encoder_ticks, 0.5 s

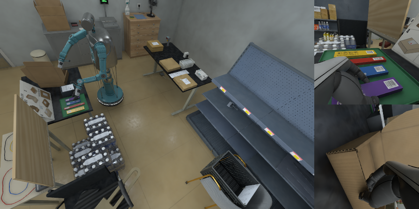R joints 59 34 -86 77 39 -21 -19, 583 -141 808, 55 -16 -82, 28 96 0, 0, tips 15 44 123, 21 55 126, 5 56 123. L joints 9 13 -9 81 -40 -58 135, 516 385 767, 71 2 -71, 4 -100 0, 19, tips 16 -23 124, 15 -70 125, 6 -44 73. Torso joints 350. Base. Camera 311 1677 2104, -42 -46 -78, -85 50 16
2716,2432,1075,2928,2490,1806,1829,0,15,44,123,21,55,126,5,56,123,2148,2195,1942,2974,1592,1387,3580,19,16,-23,124,15,-70,125,6,-44,73,350,0,0,2048

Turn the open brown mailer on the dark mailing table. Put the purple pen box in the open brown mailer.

2634,2423,1192,3022,2373,1630,2004,0,20,77,103,19,27,111,5,48,119,2144,2199,1946,3012,1608,1365,3550,4,15,-28,123,15,-66,124,6,-44,67,350,0,0,2048
